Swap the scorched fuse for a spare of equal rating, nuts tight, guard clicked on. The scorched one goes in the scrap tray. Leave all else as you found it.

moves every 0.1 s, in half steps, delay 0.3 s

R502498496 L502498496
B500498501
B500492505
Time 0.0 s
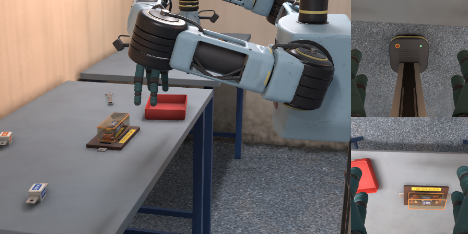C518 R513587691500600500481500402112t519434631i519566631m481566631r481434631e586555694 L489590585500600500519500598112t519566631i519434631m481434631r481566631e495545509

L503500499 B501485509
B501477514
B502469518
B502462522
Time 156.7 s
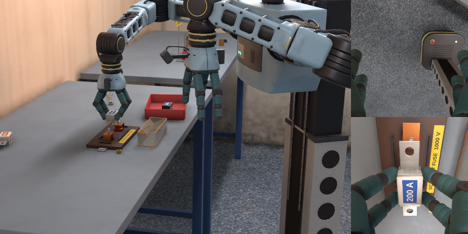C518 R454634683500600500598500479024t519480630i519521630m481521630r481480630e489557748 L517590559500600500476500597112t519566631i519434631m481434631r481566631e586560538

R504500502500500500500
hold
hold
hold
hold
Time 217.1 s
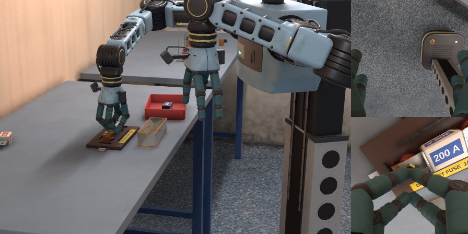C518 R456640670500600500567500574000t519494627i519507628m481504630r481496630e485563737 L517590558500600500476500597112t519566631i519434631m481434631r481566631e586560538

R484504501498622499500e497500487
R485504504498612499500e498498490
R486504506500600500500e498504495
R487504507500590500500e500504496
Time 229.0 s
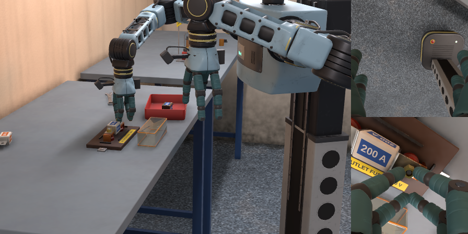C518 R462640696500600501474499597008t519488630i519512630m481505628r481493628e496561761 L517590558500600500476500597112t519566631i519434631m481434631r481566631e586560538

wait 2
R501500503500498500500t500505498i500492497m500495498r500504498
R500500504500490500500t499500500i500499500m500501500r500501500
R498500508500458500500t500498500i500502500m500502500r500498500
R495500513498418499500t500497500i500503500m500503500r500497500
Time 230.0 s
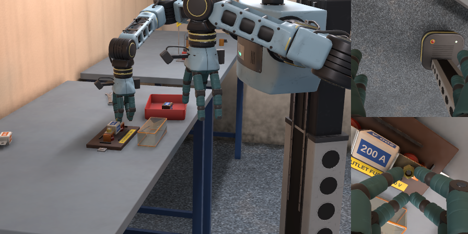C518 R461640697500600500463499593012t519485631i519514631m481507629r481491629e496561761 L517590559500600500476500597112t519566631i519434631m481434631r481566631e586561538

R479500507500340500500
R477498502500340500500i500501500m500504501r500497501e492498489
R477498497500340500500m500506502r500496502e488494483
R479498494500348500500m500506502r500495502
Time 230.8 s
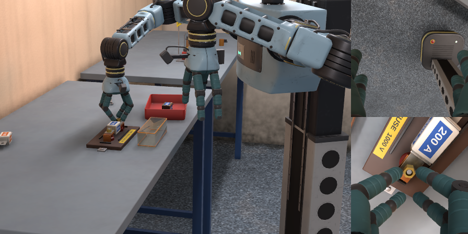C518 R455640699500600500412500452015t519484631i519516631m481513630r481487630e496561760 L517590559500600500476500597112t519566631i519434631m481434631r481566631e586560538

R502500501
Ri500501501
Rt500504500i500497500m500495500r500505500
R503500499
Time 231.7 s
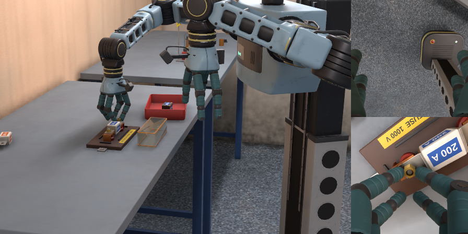C518 R454640699500600500428500430011t519486631i519514631m481512631r481488631e495561759 L517590559500600500476500597112t519566631i519434631m481434631r481566631e586561538

R519500507500612500500i500485494e505498507
R524498505499636502500e508494511
R526498502499652502500i500486494
R527498496500658500500
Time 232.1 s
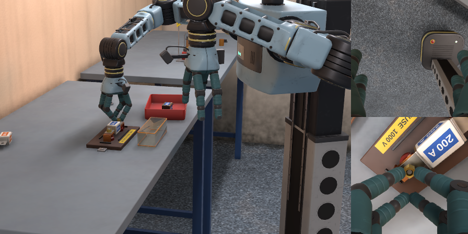C518 R455640699500600500413500450008t518488630i519512630m481506629r481494628e496562760 L517590559500600500476500597112t519566631i519434631m481434631r481566631e586561538

R525498490500658500500
R522500487500658500500e497502496
R518500482500660500500e495494493
R513498484500634500500
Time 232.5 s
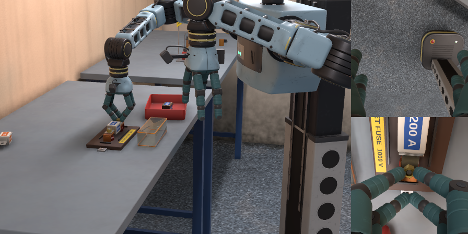C518 R458640700500600500404500526008t518488630i519512630m481506629r481494628e497561762 L517590559500600500476500597112t519566631i519434631m481434631r481566631e586560538

R508498488500586500500
hold
hold
hold
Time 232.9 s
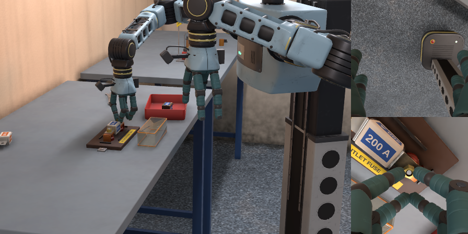C518 R462640697500600500457500590008t518488630i519512630m481506629r481494628e496561761 L517590559500600500476500597112t519566631i519434631m481434631r481566631e586560538

hold
Rt500507497i500489496m500493497r500507497
R501500503499490502500t500502499i500496499m500497499r500502499
R498500508499458502500t500499500i500501500m500501500r500499500
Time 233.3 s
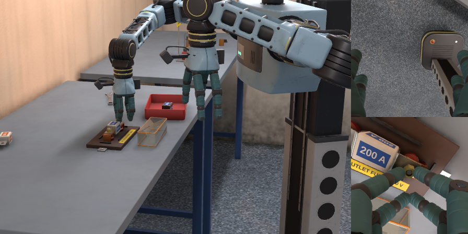C518 R462640696500600500474500596008t518488630i519512630m481506629r481494628e496561760 L517590559500600500476500597112t519566631i519434631m481434631r481566631e586560538

R495500515500418500500t500497500i500503500m500503500r500497500
R491498518500382500500
R487500518500360500500e503500504
R483498516500348500500i500499500e500498500
R478498512500342500500i500499500e497496496
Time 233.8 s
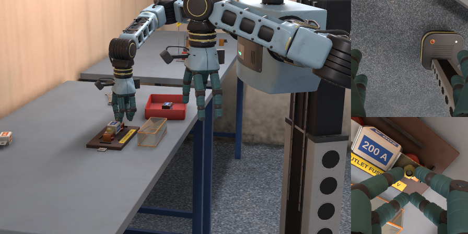C518 R461640697500600500456500590012t518486630i519514631m481507629r481492629e497561761 L517590559500600500476500597112t519566631i519434631m481434631r481566631e586560538

R477498506500340500500e495498493
R477500502500340500500i500501500m500504501r500496501e489500486
R478500495500340500500t500500501m500506502r500494502e488498483
R479500492500348500500
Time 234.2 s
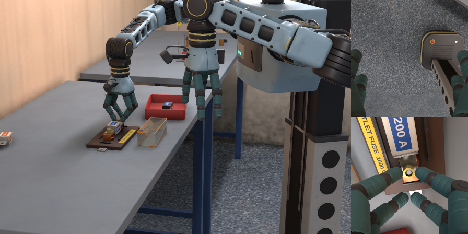C518 R459640700500600500405500530014t518484630i519514630m481509629r481491629e497561762 L517590559500600500476500597112t519566631i519434631m481434631r481566631e586560538

R486498493500388500500i500501500
hold
hold
hold
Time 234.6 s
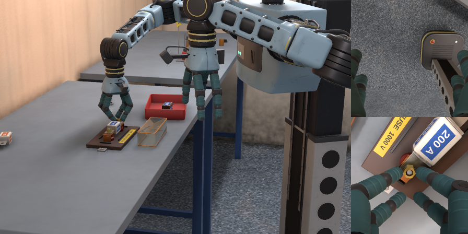C518 R455640699500600500416500446015t518484631i519515631m481513630r481487630e496561760 L517590559500600500476500597112t519566631i519434631m481434631r481566631e586560538

hold
Ri500502501
R503500499t500505500i500497501m500496501r500504501
hold
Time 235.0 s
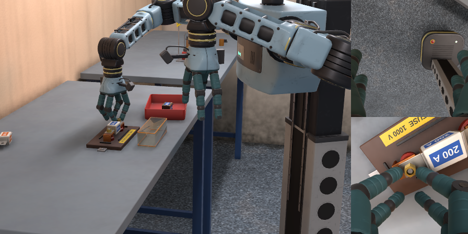C518 R453640699500600500434500425015t518484631i519515630m481515631r481485630e495561759 L517590559500600500476500597112t519566631i519434631m481434631r481566631e586561538

R503500499500504500500i500501500m500496500
R504500500500512500500t500502498i500496498m500496498r500503498
R507500504500532500500t500506497i500490496m500491496r500508496
R511500505501562503500t500510495i500484493m500487493r500513493
R516498508501594503500t500508497i500488495m500491496r500509496e506500510
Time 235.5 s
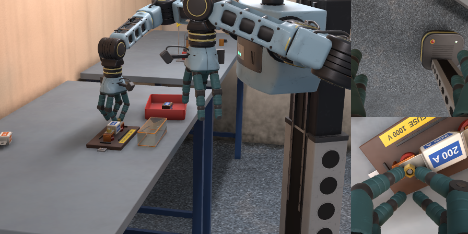C518 R454640698500600500434500425010t518487632i519514631m481511631r481488631e495561759 L517590559500600500476500597112t519566631i519434631m481434631r481566631e586561538

R521498508499624502500t500507497i500490496m500496497r500505497e508496511
R524498505500644500500i500489495m500494497r500506497e505496507
R526500502498654499500t501509496i500487494m500493496r500507496e505500507
R527500496500658500500i500486494m500492496r500508496e503500504
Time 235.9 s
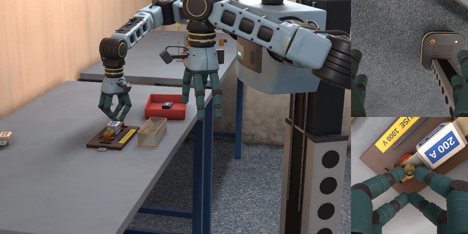C518 R455640699500600500415500447008t518488630i519512630m481506628r481494628e496562760 L517590559500600500476500597112t519566631i519434631m481434631r481566631e586560538

R525498490500660500500e500500500
R521498486500660500500e497500496
R518498482499660502500e495502493
R513500484499634502500e495502493
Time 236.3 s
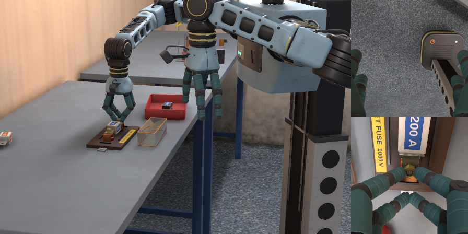C518 R459640700500600500403500526008t518488630i519512630m481506628r481494628e497561761 L517590559500600500476500597112t519566631i519434631m481434631r481566631e586560538

R508500488499586502500
hold
R503498499500516500500
Rt500506498i500491497m500497499r500503499
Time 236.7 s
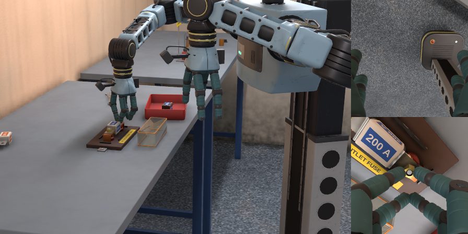C518 R462640697500600501457499590008t519488630i519512630m481506628r481494628e496561761 L517590559500600500476500597112t519566631i519434631m481434631r481566631e586560538

Rt500503499i500495498m500501500r500499500
hold
Ri500495498
R501500503500498500500t500502499i500497499
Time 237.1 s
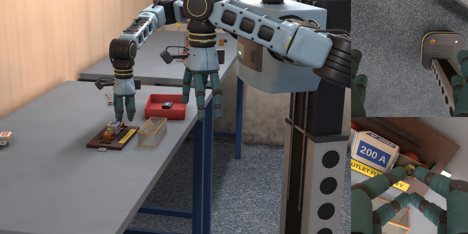C518 R462640696500600500474499597008t519488630i519512630m481506628r481494628e496561760 L517590559500600500476500597112t519566631i519434631m481434631r481566631e586560538

R501500503500496500500t500500499i500500499
R499500506498472499500t500498500i500502500m500502500r500498500
R496498512498434499500t500497500i500503500
R492498516500394500500m500502500r500498500
R487498518500366500500t500499500i500501500e503498504
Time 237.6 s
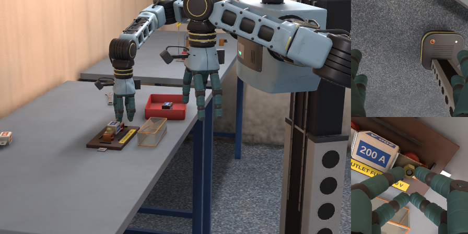C518 R462640696500600501473499596011t519487630i519514630m481507628r481492628e496561760 L517590559500600500476500597112t519566631i519434631m481434631r481566631e586560538

R483500516500350500500i500499500e500498500
R480500512500344500500i500499500e497498496
R478500509500342500500e495500493
R476498503500340500500m500503501r500497501e491498487
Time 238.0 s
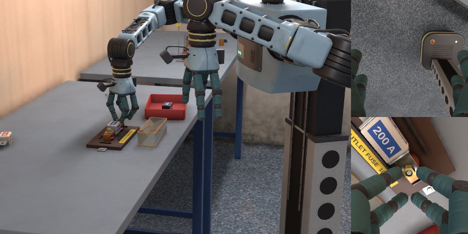C518 R460640699500600500425500566015t519484630i519516630m481509629r481490628e497562762 L517590559500600500476500597112t519566631i519434631m481434631r481566631e586560538

R477498497500340500500t500499501i500501501m500505502r500495502e489500486
R478498491500340500500m500506502r500495502e488498483
R484498492500370500500
R492500494500418500500r500497501
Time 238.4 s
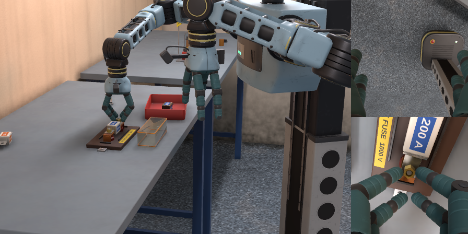C518 R456640700500600500401500484014t519485630i519515630m481511629r481489629e496561761 L517590559500600500476500597112t519566631i519434631m481434631r481566631e586560538

Ri500502500
hold
hold
Ri500503501
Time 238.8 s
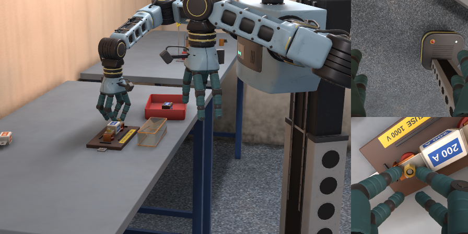C518 R454640699500600500432500427015t519484631i519514631m481515630r481485630e495561759 L517590559500600500476500597112t519566631i519434631m481434631r481566631e586560538

Rt500506500i500502501m500496501r500504501
hold
R503500499499504502500m500496500r500505500
R504500500499510502500t500502499i500498500m500497499r500503499
